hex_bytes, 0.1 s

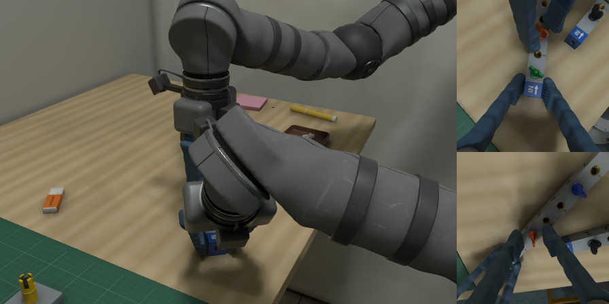R -28 362 566, 0 100 0, 47 0 88, 29. L -13 387 487, -11 81 57, 98 0 19, 24. Camera 1207, 1 46 89, 100 -1 0

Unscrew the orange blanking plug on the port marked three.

7FB8017FB8017FFAA6C41800800800800800800FFF
